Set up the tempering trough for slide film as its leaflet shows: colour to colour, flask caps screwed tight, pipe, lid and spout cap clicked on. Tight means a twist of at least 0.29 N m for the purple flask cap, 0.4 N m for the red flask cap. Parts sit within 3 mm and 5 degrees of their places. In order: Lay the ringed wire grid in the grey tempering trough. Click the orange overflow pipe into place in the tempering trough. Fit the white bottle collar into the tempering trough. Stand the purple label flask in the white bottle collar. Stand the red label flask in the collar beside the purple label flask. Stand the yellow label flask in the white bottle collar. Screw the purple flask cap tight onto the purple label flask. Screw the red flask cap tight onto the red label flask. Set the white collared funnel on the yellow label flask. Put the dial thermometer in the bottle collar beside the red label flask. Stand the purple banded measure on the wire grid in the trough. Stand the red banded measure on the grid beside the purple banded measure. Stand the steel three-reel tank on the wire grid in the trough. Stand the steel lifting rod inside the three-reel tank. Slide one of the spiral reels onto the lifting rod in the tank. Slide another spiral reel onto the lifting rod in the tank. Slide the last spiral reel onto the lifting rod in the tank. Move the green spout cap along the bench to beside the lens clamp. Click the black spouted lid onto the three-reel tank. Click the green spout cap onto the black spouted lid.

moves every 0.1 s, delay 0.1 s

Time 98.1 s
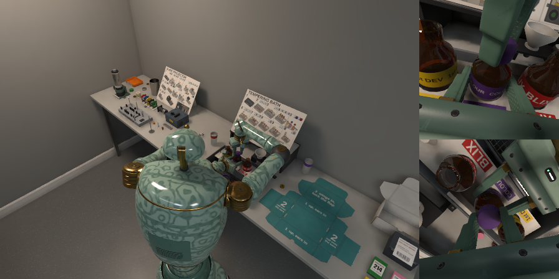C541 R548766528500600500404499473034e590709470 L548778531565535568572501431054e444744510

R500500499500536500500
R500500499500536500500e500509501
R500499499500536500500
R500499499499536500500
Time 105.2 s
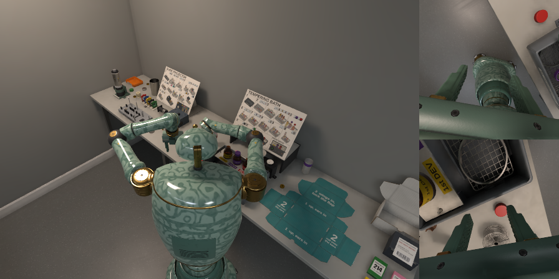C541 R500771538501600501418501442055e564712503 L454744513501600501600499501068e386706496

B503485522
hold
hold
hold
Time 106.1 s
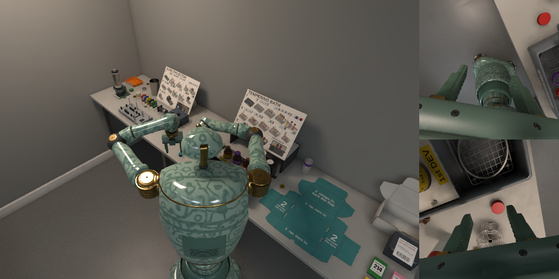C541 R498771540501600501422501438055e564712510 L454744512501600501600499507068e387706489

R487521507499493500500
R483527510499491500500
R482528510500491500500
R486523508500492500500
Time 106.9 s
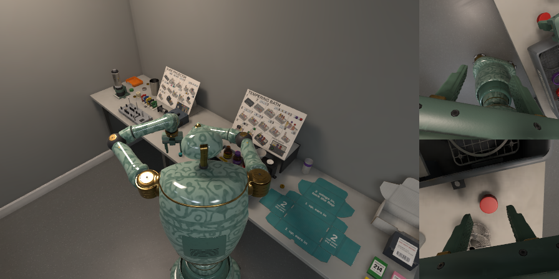C541 R489786545500600499433499425055e551721510 L454744512501600501600499507068e387706489

R500509500
R500519500
R500524499
R500521500501500500500
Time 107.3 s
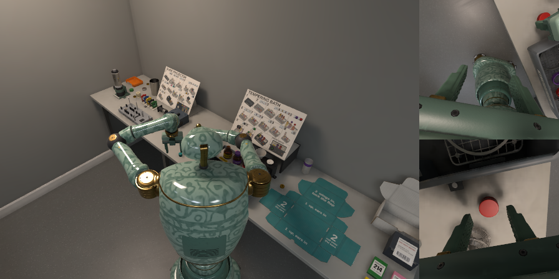C541 R489792545500600499433500425055e550723510 L454744512501600501600499507068e387706489

R500518500
R500513500
R500507499
hold
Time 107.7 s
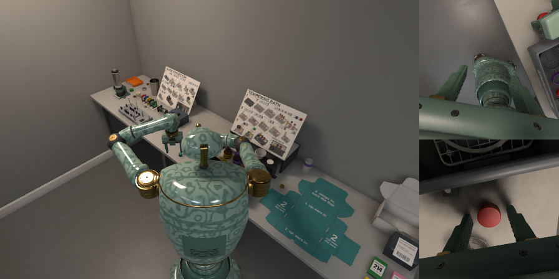C541 R489799545500600500433500425055e549728509 L454744512501600501600499507068e387706489

hold
R500499499500500500476
hold
hold
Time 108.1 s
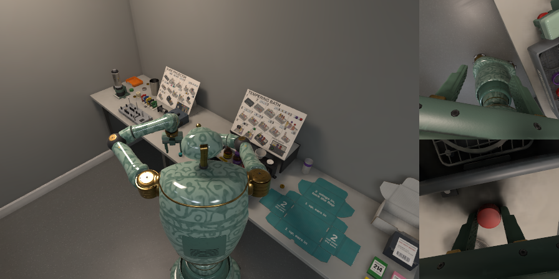C541 R489799545500600500434500425034e550728509 L454744512501600501600499507068e387706489

hold
R500497500
R500485500500500500496
R501470500
R503456499
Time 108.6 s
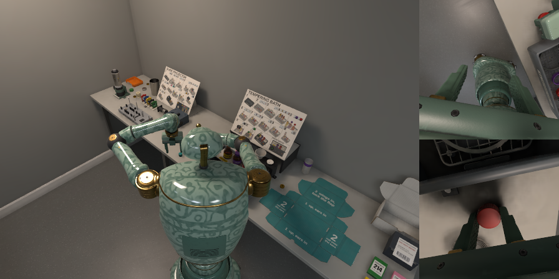C541 R489796545500600500433500425034e550727509 L454744512501600501600499507068e387706489

R507447497
R516446495500498500500
R526451493500494500500
R537459491499486500500
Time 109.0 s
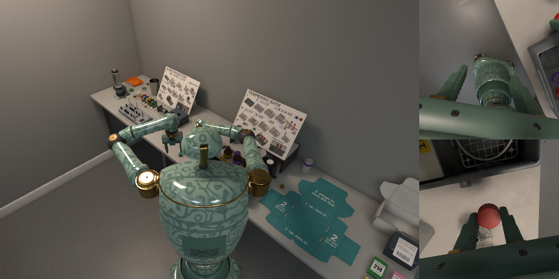C541 R492777545500600501434501425034e556714510 L454744512501600501600499507068e387706489

R546469489499479499500
R552478488499477499500e551485490
R556484487499478499500
R556488487499479499500
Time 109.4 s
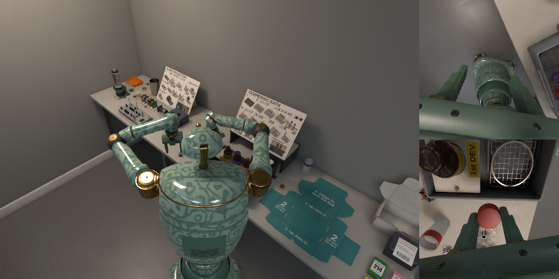C541 R510762541500600501455501411034e574704508 L454744512501600501600499507068e387706489

R557489487499478499500
R556490487500479500500
R555490487500480500500
R550490488499481499500
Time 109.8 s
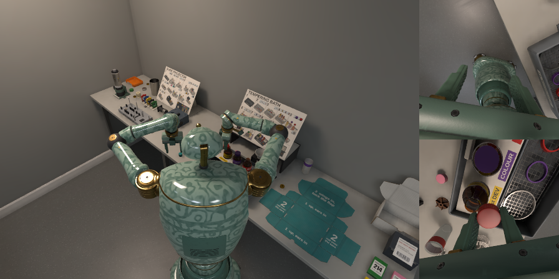C541 R533758536500600501484501401034e596700499 L454744512501600501600499507068e387706488

R543492490499484499500
R533494492499488499500
R524495494500491499500
R513497496
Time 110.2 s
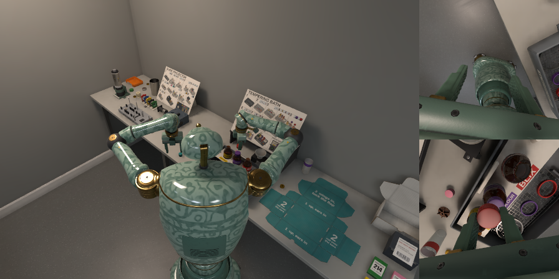C541 R551754532500600500507500400034e609698489 L454744512501600501600499507068e387706489

R504499499500498500500
hold
hold
B499499500
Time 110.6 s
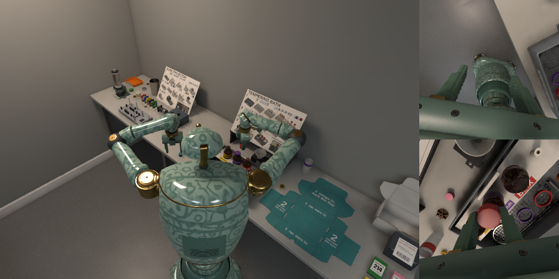C541 R554754531500600500512500401034e611698487 L454744512501600501600499507068e387706489

B495495500
B487487499
B478478499
R503499497 B473472499
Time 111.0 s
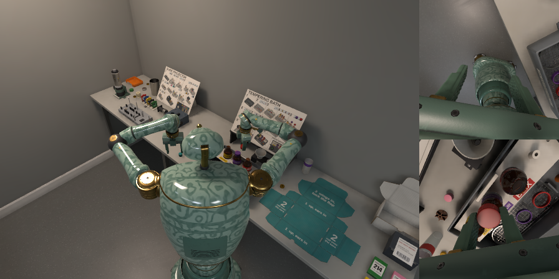C541 R556754529501600500512500401034e614698485 L456745510501600501600499507068e390706486

B473472499
B477477499
B485486499
hold
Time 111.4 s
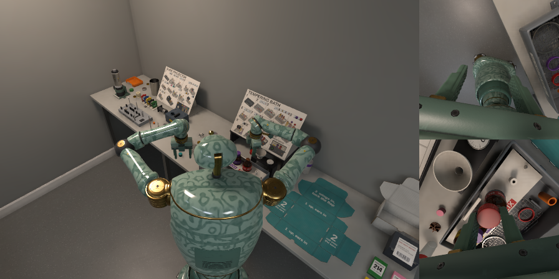C541 R569754518500600501511501401034e625698474 L468744499501600501600499507068e401706476

hold
hold
hold
hold
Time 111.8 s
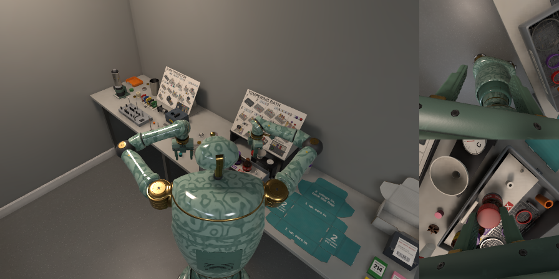C541 R569754517500600500511500401034e627698472 L469744498501600501600499507068e402706475

hold
hold
hold
hold
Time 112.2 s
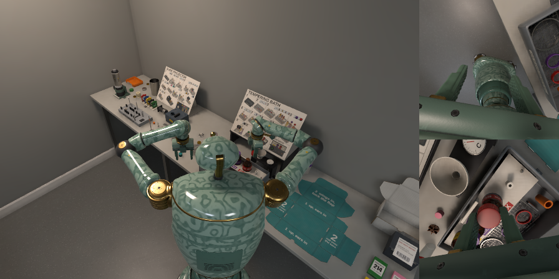C541 R569754516500600500511500401034e627698472 L469744498501600501600499507068e402706475

R499503501500493500500 L517506502505505495500
R498507503500485500500 L536514505511509491500
R498510505500481500500 L551521507516513488500
R499509504500481500500 L558522508519515486500
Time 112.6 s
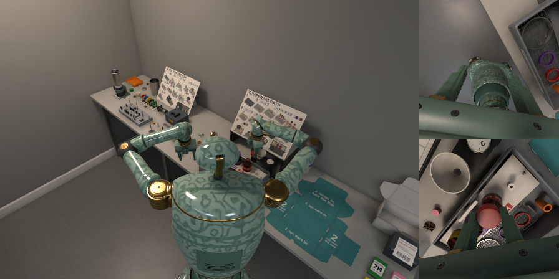C541 R569755517500600500521500402034e626698473 L476747499507599508600493500068e405711477

R498507503500484500500 L562523508521516486500
R498505502500489500500 L563522507522516486500
R499503501500494500500 L564522507524515487500e538563503
L562521508525514488500e539564495
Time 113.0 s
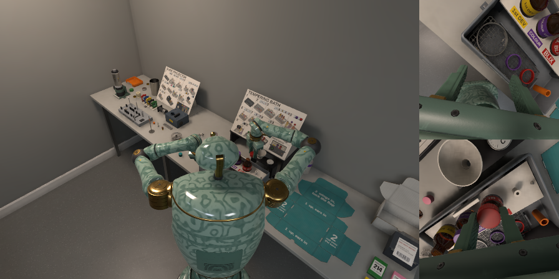C541 R568758519500600500543500410034e625699474 L501757503529591531594479474068e417731483

L562521507525513489500e539561488
L562520507526513490500
L561519507527511491500
L560519506528510492500
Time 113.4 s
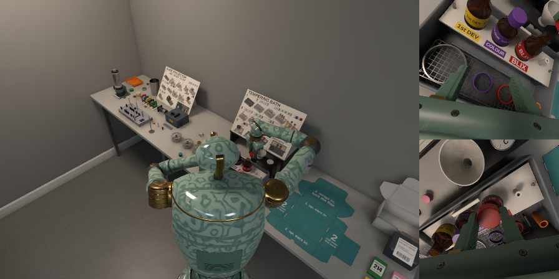C541 R568759519500600500544500410034e625699474 L526766507548571551584480449068e433755480

L555518504526509493500
L549516503524508494500
L539512503519506495500
L528508502514504496500
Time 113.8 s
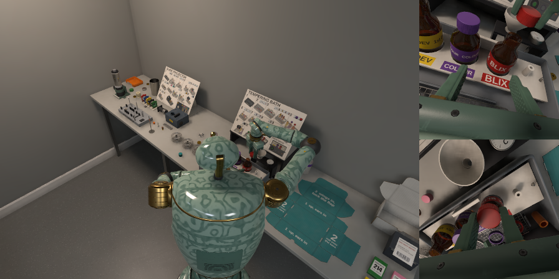C541 R568759519500600500544500410034e625699474 L549774509561545565575494434068e445765475

L515504500508502498500
hold
hold
hold
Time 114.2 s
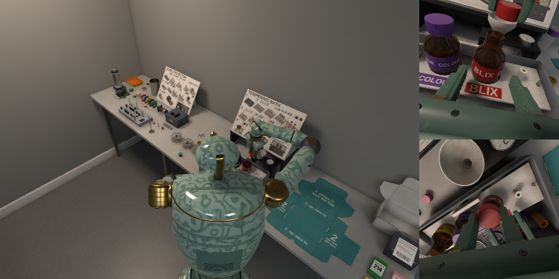C541 R568759519500600500544500410034e625699474 L556776510565534568573500431068e449767474

hold
R491501494
R482504490
R482507491
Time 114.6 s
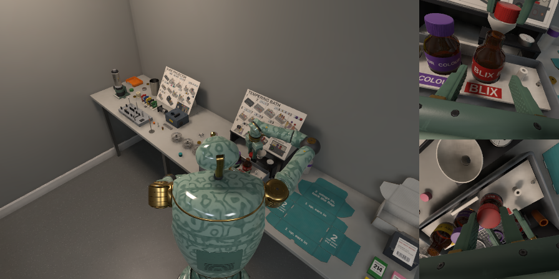C541 R566759517500600500544500410034e625699474 L556776510565534568573500431068e449767474

R488509494
R495509496
R498509498
R500505500
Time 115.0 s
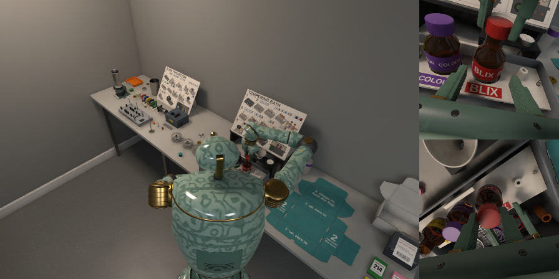C541 R562763515500600500544500410034e622701477 L556776510565534568573500431068e449767474

hold
hold
hold
R500500499500510500500
R500502499499529500500
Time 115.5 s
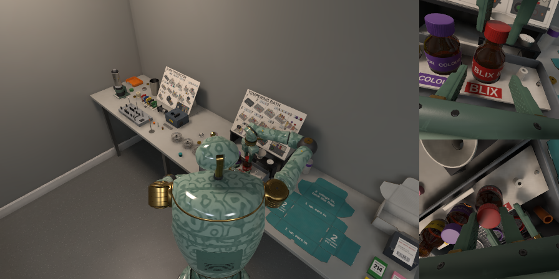C541 R562764515500600500544500410034e622702477 L556776510565534568573500431068e449767474

R500503499499543500500
R499503500500548500500
R499503500500548500500
R500504499500548500500
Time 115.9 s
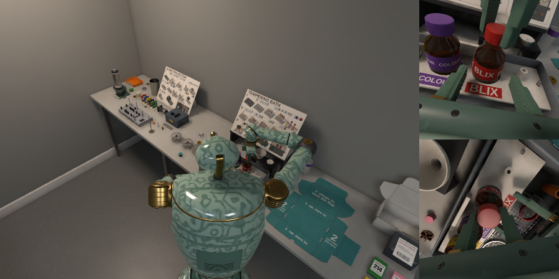C541 R562765515500600499493499400034e623704477 L556776510565534568573500431068e449767474

R500503499499549501500
R500504499499548501500
R500503499499549501500
R500503499499549501500
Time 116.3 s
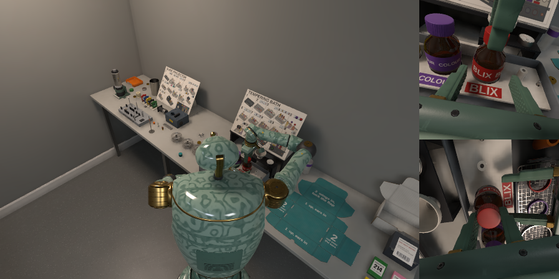C541 R561766515499600500431499428034e623708477 L556776510565534568573500431068e449767474

R500503499499549501500
R499503499499548501500
R499503499499549502500
R499502499499549502500
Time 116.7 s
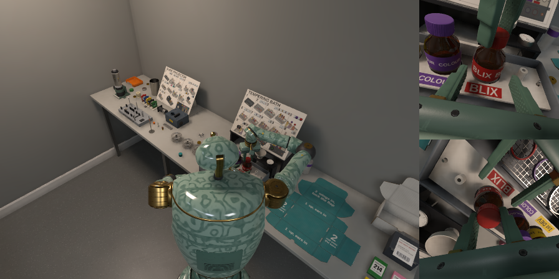C541 R562766516500600501401500490034e623711478 L556776510565534568573500431068e449767474

R499502499499548502500
R499503499499548502500
R499503499499549502500
R499502499500549502500
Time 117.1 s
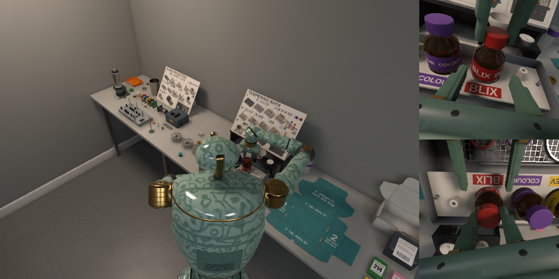C541 R562766516500600501417499556034e623715478 L556776510565534568573500431068e449767474

R499502500500549501500
R499502500500548501500
R499503500500548501500
R499503499500548501500
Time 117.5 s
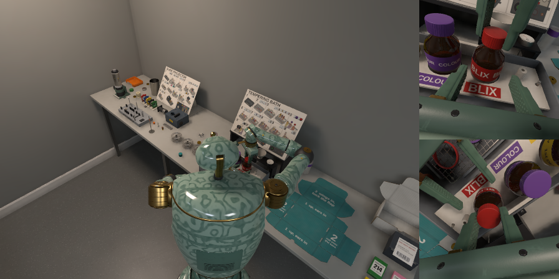C541 R562766516500600501474499596034e623719478 L556776510565534568573500431068e449767474

R499502500500549501500
R499502500500548501500
R500503500500548501500
R500503500500549501500
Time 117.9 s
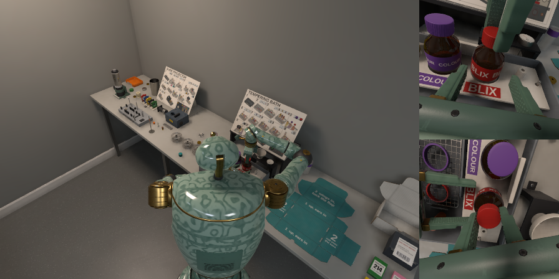C541 R562766515500600501542499591034e622723478 L556776510565534568573500431068e449767474

R500503500500539501500
R500502501500520500500
hold
hold
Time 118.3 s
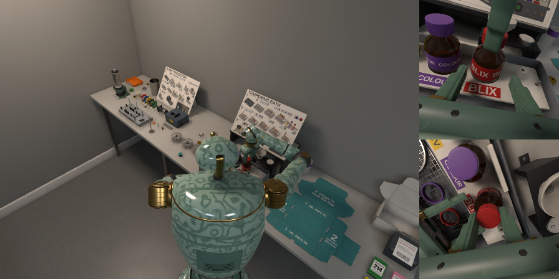C541 R562766515500600501582499558034e622727478 L556776510565534568573500431068e449767474

R500502500
R500502500501499500514 L502500504
R500501500 L505501511
R500499500500487500500 L508502515
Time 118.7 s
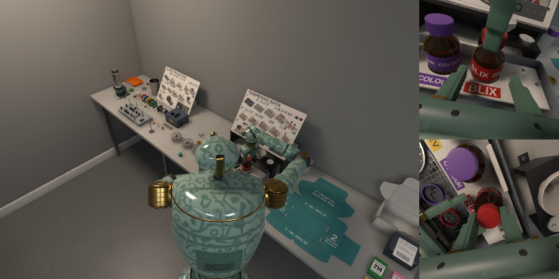C541 R562767515500600501582499557047e622727478 L556776510565534568573500431068e450767474

R500498500500466500500 L510504513
R500499500501451500500 L510504510
R500499500501445500500 L509505509
R499499500501444500500 L507503507
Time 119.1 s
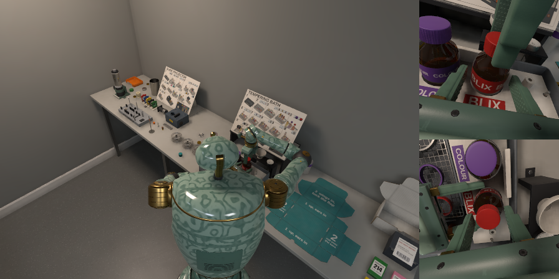C541 R562767516500600501553499585048e622724478 L560778516565534568573500431068e453765476

R499499500500444500500
R499499499500445500500
R500500499501444500500
R500500500501444500500
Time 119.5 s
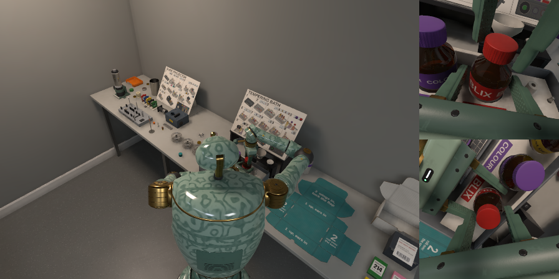C541 R561766516499600501474499597048e623719478 L562779518565534568573500431068e455764476

R500499500501444499500
R499499500501445499500
R499500499501444500500
R500500499500444500500
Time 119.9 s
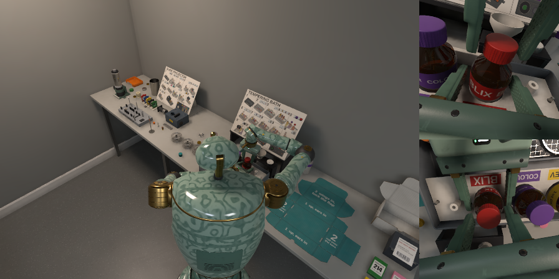C541 R561767516499600501413498549048e624715478 L562779518565534568573500431068e455764476

R500499499500444500500
R499499499501444500500
R499499499501444500500
R500499499501445499500
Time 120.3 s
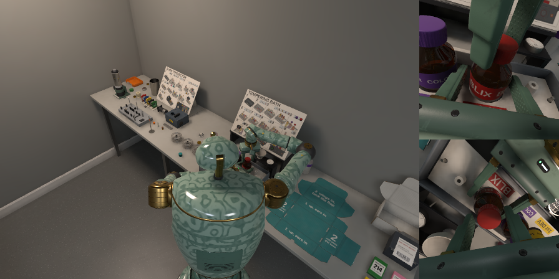C541 R561767516498600499405498470048e623711478 L562779518565534568573500431068e455764476

R500499500501445499500
R500499499500444500500
R500499499500444500500
R500500499500456500500
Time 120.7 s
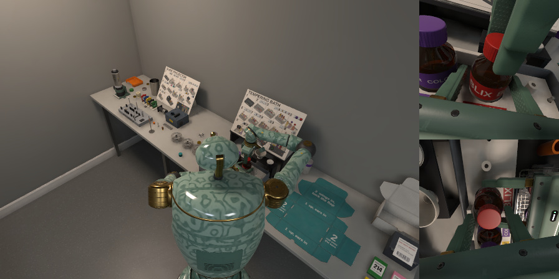C541 R561766516500600499455499411048e623707478 L562779518565534568573500431068e455764476

R500500500501477500500
hold
R500499499
hold
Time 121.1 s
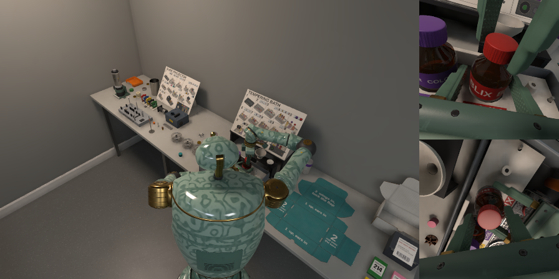C541 R561767516500600500494500400048e623705478 L562779518565534568573500431068e455764476

hold
R500500499500500500460 L500500499501501500460
R500500500500500500460 L500500499501501500460
R500500500500500500460 L500500500500500500460
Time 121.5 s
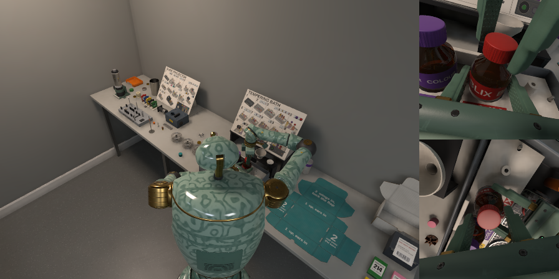C541 R561767515500600499494499400035e623705478 L562779518565534568572501431055e455764476

R500499500500500500490 L500500500500500500490
R500499500500502500490 L500500500500500500490
R500499499500515500490 L500500499500500500490
R500500499500529500500
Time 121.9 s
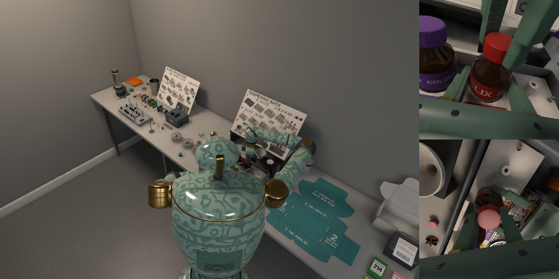C541 R561767516500600499491499400034e623705478 L562779518565534568572500431055e454764476

R500500500499537500500
R500499500499538500500
R499500500499538500500
R499500499499538500500
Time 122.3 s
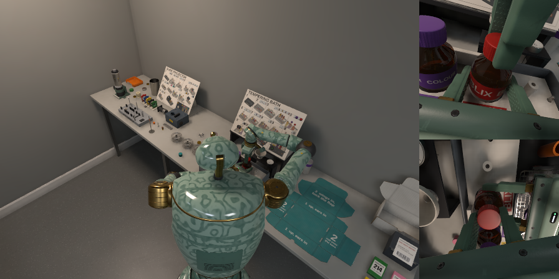C541 R561767516500600499442499418034e623707478 L562779518565534568572500431055e455764476

R500500500499538501500
R500500500499538501500
R500500500499538501500
R499500500499538501500
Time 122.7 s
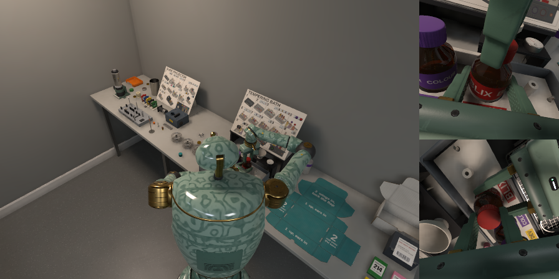C541 R561767516499600499408499461034e623710478 L562779518565534568572500431055e455764477

R499500500499538501500
R500500500499538501500
R500500500499538502500
R500500500499538502500
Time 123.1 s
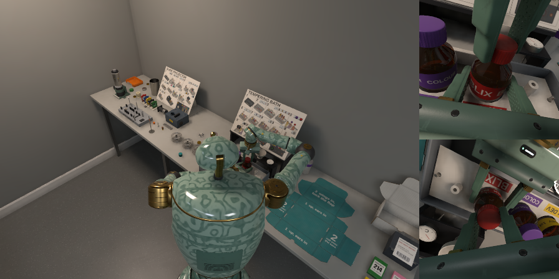C541 R562767516500600500401500515034e623713478 L562779518565534568572500431055e455764477

R499500500499538502500
R499500500499538501500
R499500500499538502500
R499500500499538502500
